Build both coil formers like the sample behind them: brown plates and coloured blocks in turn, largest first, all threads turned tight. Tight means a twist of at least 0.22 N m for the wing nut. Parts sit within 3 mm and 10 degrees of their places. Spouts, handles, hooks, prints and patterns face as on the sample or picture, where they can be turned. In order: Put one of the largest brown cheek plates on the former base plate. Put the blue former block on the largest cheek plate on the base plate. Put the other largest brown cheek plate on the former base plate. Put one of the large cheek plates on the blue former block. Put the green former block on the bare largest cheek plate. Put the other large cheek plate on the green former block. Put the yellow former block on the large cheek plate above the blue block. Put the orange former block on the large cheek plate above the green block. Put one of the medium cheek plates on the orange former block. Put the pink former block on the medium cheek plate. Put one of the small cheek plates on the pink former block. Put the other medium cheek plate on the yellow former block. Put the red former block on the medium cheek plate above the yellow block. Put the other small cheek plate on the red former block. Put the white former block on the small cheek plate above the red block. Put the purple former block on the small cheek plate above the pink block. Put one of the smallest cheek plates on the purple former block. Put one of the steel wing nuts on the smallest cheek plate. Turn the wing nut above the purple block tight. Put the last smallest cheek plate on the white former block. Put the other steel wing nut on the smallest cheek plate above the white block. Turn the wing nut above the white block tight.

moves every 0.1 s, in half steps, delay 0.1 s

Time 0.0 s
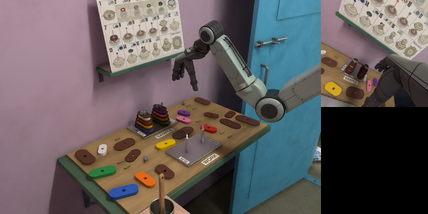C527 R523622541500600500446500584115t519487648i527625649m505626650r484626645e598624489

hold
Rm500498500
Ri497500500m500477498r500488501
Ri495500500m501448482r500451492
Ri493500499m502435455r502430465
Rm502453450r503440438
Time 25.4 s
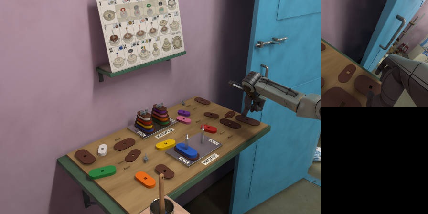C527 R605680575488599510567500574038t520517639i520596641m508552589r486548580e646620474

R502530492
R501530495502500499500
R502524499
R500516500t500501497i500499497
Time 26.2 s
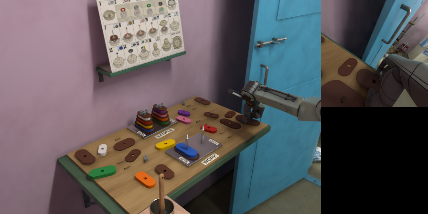C527 R605689573489599511567499574031t522521631i521592633m508552589r486548580e646620474

R500498500t499501502i500497501r500500499
R500496500t499502502i500495501m500500498r500500497
R500496500t499504500i500494499m500500496r500500496
Ri500496498
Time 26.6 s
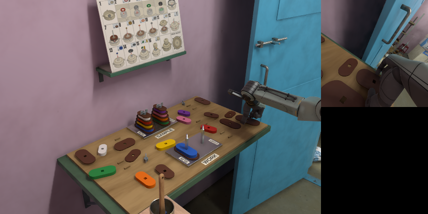C527 R605688573489599511567499574031t521521632i522590633m508552588r486549578e646620474

Ri501496498m500500497r500501498
Rt501506498m500500498r500501498
R500498500i501495498m500500498r500501498
R499484498
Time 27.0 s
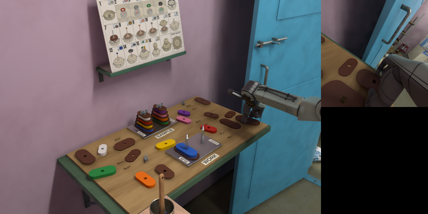C527 R605688573489599511567499574031t522522632i522591632m508552584r486549575e646620474

R491470493t500507499i501493498m500500498r500500498
R470462476500502500500
R448460459t500509498i501492498m500500498r500500498
R432460447500504500500
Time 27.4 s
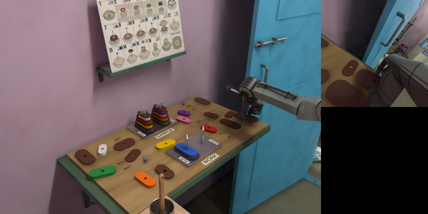C527 R601682570489599512568499574031t522522632i522591632m508552582r486550573e646620473

R422464442498504501500t500510497i501491497m500501498r500501498
R417468437498504501500
R416468436498504501500t500511497i501489497m500501498
R416468436498504501500
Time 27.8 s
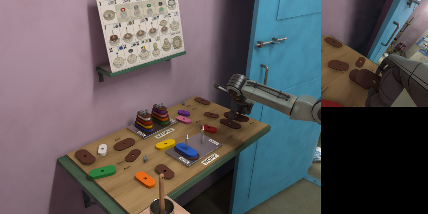C527 R584674556489599512570499571031t522522632i522591632m508553580r486551571e641620472

R416470436497506502500t501513497i502488497m500500498r500500499
R416470436
R416470436497504499500t501514496i502487496m500500498r500501498
R416472436497504499500
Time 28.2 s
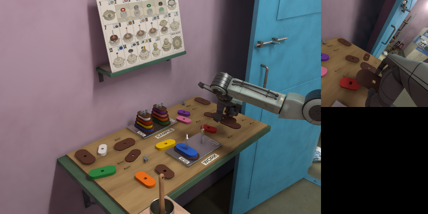C527 R566667542489599512572500569031t522522632i522591632m508554578r486551570e631617472

R416474436498504501500t501515496i502486495m500500498r500501498
R423478441498504501500
R433482449498504501500
R450492462
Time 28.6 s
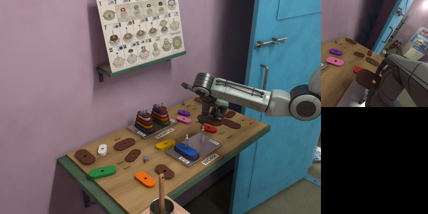C527 R548662529489599512575500566031t522522632i522591632m508554576r486552568e617612471

R467500475
R484502489498500501500
hold
R500500500498500501500
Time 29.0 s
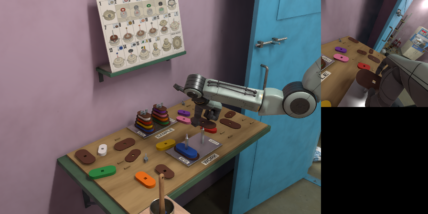C527 R542662524489599512575500566031t522522632i522591632m508554576r486552568e611609470

hold
hold
R502506499505498504500
R503514498507496508500
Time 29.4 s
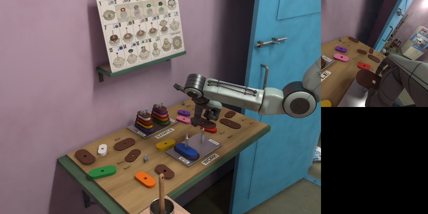C527 R542662524489599511575501566031t522522632i522591632m508554576r486552568e611609470

R503516498505496504500
R502518499
R500526500
R498536501
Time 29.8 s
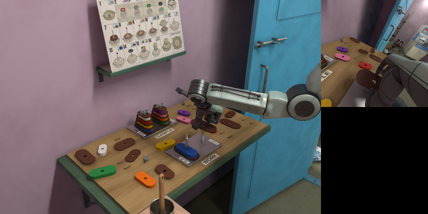C527 R543666524486598514574501567031t522522632i522591632m508554576r486552568e614611469

R500548500
R500560500
R500566500
R500562500
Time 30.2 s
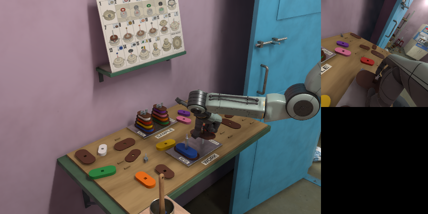C527 R542676524486598514574501567031t522522632i522591632m508554576r486552568e613611469

R500546500
R500528500
R500514500
R500506500t500511497i501489497
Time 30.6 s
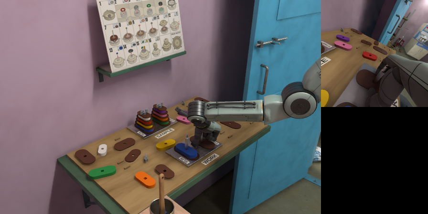C527 R542687524486598514574501567031t522522632i522591632m508554576r486552568e611609470

R500500500t500504499i500496499
R502494499t500500501i500500501
R502490499t500499502i500501502
R500490500t499498503i500502503
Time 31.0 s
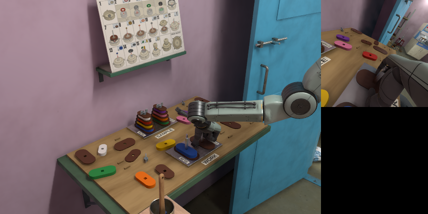C527 R542687524486598514574501567031t522522632i521591633m508554576r486552568e611609470

Rt499497505i499503505m500499503r500499502
Rt497497506i498504507m500499507r500498506
Rt497498504m500498509r500499506
Rt498499502m500500507r500499507
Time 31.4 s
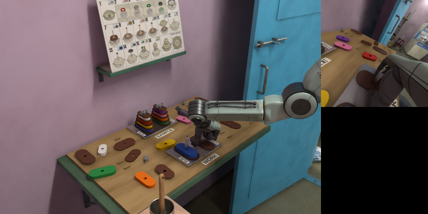C527 R542686524486598514574501567036t520518638i520595640m508552581r487550572e611610470

R502498499t500500497i500499497m500500506r500499506
R502486499t501501497i500499500m500501505r500498505
R500466500t501504497i500497500m500500502r500499502
R500442500t501500500i500500499m500500502r500500501
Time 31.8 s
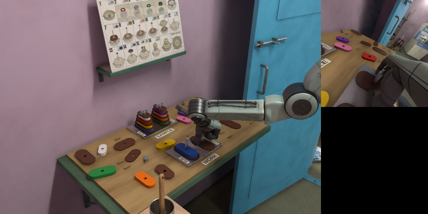C527 R542683524486598514574501567035t520519636i520595640m508552589r487548579e612610470

R502424503r500500501
R505418509t500497500
R515422517
R527444530
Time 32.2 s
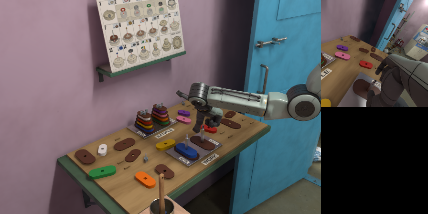C527 R543667525485598514574501567036t520518636i520594638m508552590r487548580e614611469

R539472542499500498500
R550500559
R558520568499498498500
R562532570
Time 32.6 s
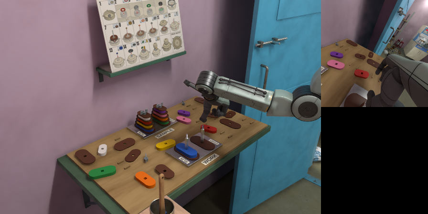C527 R553662536486598513574502568036t520518636i520594638m508552590r487548580e619613472

R564534569501500497500
R564536569501500497500
R561538569
R561540569499498498500
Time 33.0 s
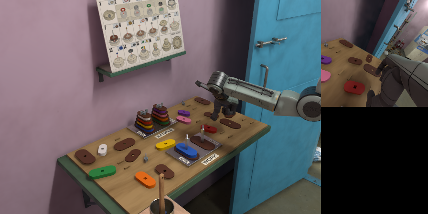C527 R567670551487598512573501568036t520518636i520594638m508552590r487548580e627616475

R560538567
R554536561
R546532552502500499500
R533526536501500497500
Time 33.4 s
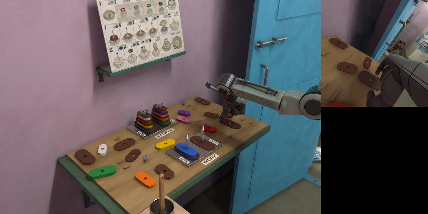C527 R579678565488599511572502569036t520518636i520594638m508552590r487548580e632616479

R520520523
R509512511
hold
hold
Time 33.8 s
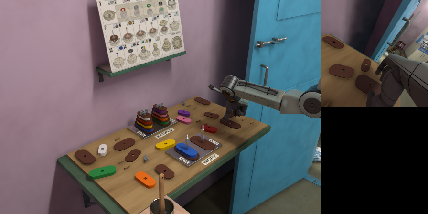C527 R583682569489599511572501569036t520518636i520594638m508552590r487548580e633616481

hold
R500512500
R500526500
R499530498
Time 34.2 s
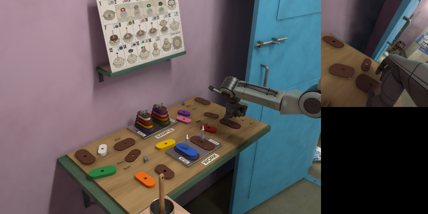C527 R583684569489599511572501569036t520518636i520594638m508552590r487548580e633616481

R499530498
R500524500
R500516500t501502497i501498497
R500514500t503505493i502495492
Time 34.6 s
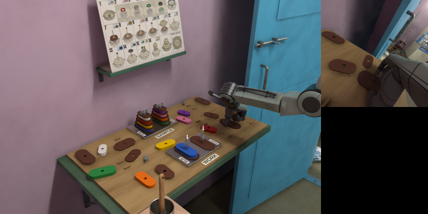C527 R583689569489599511572500569036t519518636i520595638m508552590r487548580e632616482

R501518502t502505493
R501516502t501505496i501496496
R501508502t500504499i500499500
R501502502t500501503i500497500m500500499
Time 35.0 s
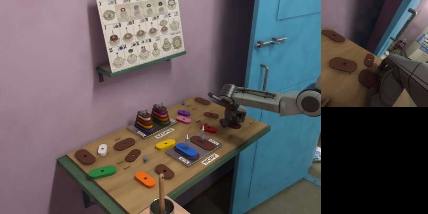C527 R583692569489599511572501569029t522523629i522590630m508552590r487548580e631615482

R503500501t500502502i501495499m500500497r500500498
Rr500500497
R500502500t500504499m500500497r500500497
Rm500500497r500501497
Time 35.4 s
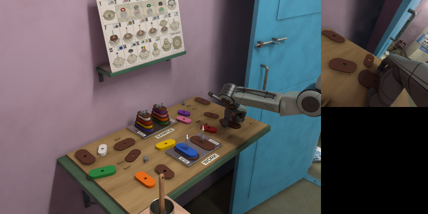C527 R583691570489599511572501569029t522522631i522588630m508552587r487548578e632615482

Ri500496499
R500500500t500505499m500500498
R499484498
R497464495t500506498i501494498m500500498r500500498
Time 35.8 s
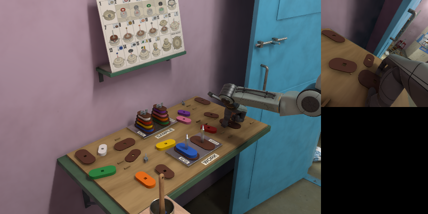C527 R583691569489599511572501569029t522523630i522589631m508552585r487549575e631615482

R482446481
R465436465t500507498i501493498m500501498r500500498
R451436448
R440444438500502500500t500509498i501492498m500500498r500501498
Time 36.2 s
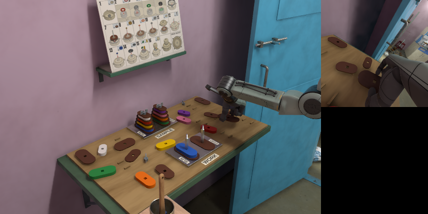C527 R578679564489599511572500569029t522523630i522589631m508553582r487549573e632616480

R433454433
R429460430498502501500t500510497i501490497m500500498r500501498
R429466426
R428470424t501511497i502489497m500501498r500500499
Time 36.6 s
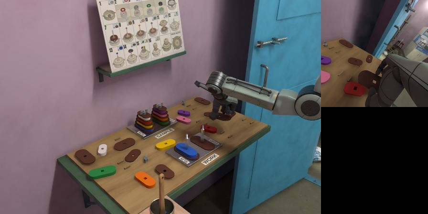C527 R563669549488599512573501568029t522523630i522589631m508553580r486551571e626615476

R428472424497502499500
R428474424t501513496i502488496m500500498r500500498
R426476425
R426480425t501514495i502487495m500500498r500501498
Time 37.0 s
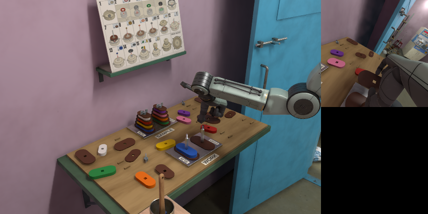C527 R547663532489599511574501567029t522523630i522589631m508553578r487551570e616611473

R428482424498502501500
R428484424
R435492432
R445502442498500501500
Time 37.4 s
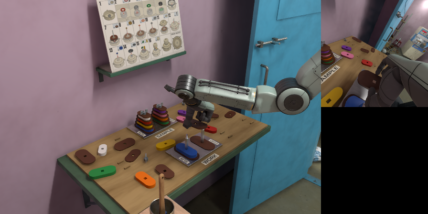C527 R531659515489599512575501566029t523523630i522589631m508553577r486551568e603605469

R461512460
R478516478
R492512491498500501500
hold
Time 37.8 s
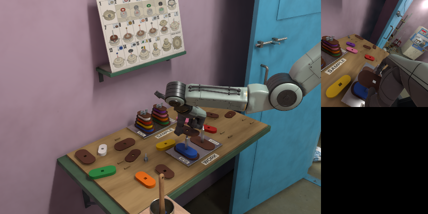C527 R524662507489599511575501566029t523523630i522589631m508553577r486551568e595599466

hold
hold
R502508499506498506500
R502514499513498511500
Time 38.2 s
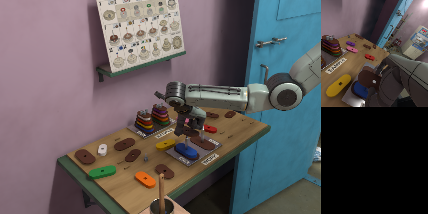C527 R524662507488599511575502566029t523523630i522589631m508553577r486551568e595599466

R502516499511498507500
R502518499
R500526500
R498534501
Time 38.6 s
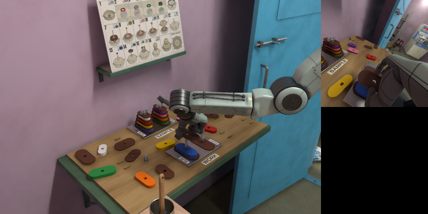C527 R524667507484597517574501567029t523523630i522589631m508553577r486551568e598602464

R500548500
R502560499
R500558500
R500544500
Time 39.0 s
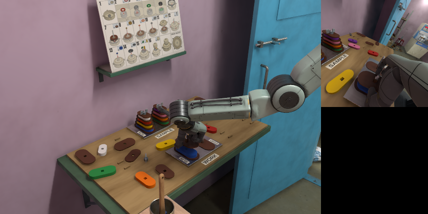C527 R524676507484597517574501567029t523523630i523589631m508553577r486551568e596600464

R500528500
R503516501t499511497i501489497m500500499r500500499
R501504502t499504499i500496499m500500499r500500499
R500498500t500500501i500501500m500500501r500500501
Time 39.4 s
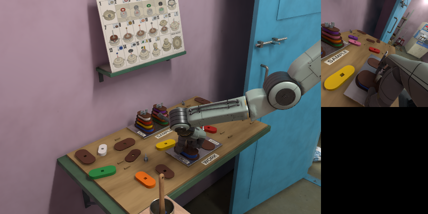C527 R524683507484597517574501567029t523523630i522589631m508554576r486551568e593598464

Rt499499502m500500501r500500501
Ri500501500
Rt497497505i499504505m500499502r500499502
Rt498496506i498505507m500499507r500498506
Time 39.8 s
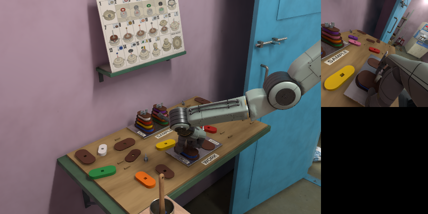C527 R524683507484597517574501567031t522522632i522590631m508553577r486551568e593598464

Rt497497504m500499509r500499506
R500496500t498499500i499500501r500499507
R502482496500496500500t499497504i499502505m500500506r500499506
R504468491500492500500t500494510i499506511
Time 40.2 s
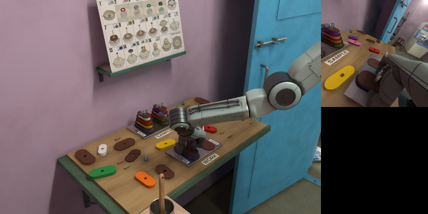C527 R524683507484597517574501567035t519519636i520594637m508552585r487550575e593598464

R507466477499482498500t501493511i500509512
R512468465498472497500t501491508
R517472458497466495500t499490503i500509502
R518474448497458495500t502488501i500511500
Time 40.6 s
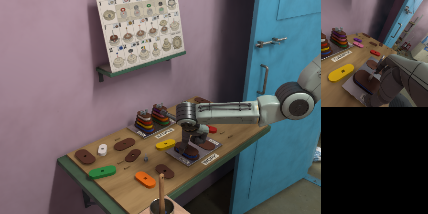C527 R526675501483598513562501579050t520509648i520604650m508552589r487549579e603605461

R518476441496450493500t500487500i499513500
R520478435498446492500t501487500i500511500
R522478431498444492500t499490499i500508499
R521478430498442492500
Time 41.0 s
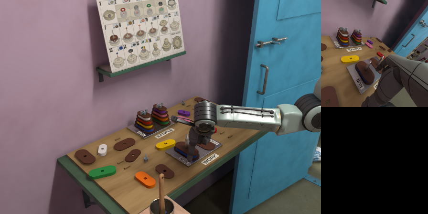C527 R530669488485599504528500596075t520492649i519620650m508552589r487549579e618614456

R521478430499442491500
R521480430499442491500i500503499
R519480429499442491500
R520480428501444490500
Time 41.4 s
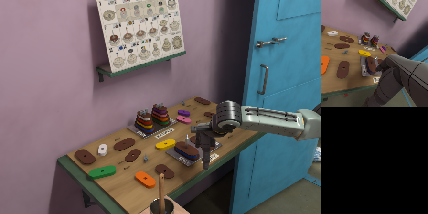C527 R535664472491600499484500599077t519489648i519618650m508552589r487549579e632619454

R521480430502444492500
R520480435503448494500
R517482442501454495500
R513488455501464495500
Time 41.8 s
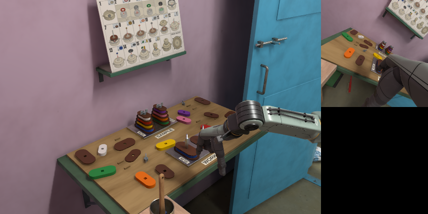C527 R540660457498600500446499584077t519489648i519619650m508552589r487549579e642621453

R508492470501476497500
R503496485500486500500
R501498495
hold
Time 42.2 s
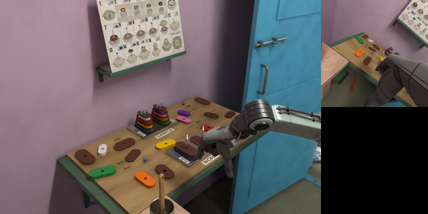C527 R541658451500600500432499574077t519489648i519619650m508552589r487549579e646622453

hold
hold
B504500502
B512500505
B522500509
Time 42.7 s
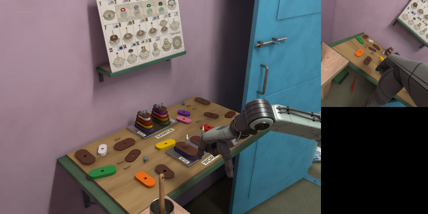C527 R541658451499600500432499574077t519489648i519619650m508552589r487549579e646622453

R496502505499500498500 B532500513
B540501517
B547501520
B552501521
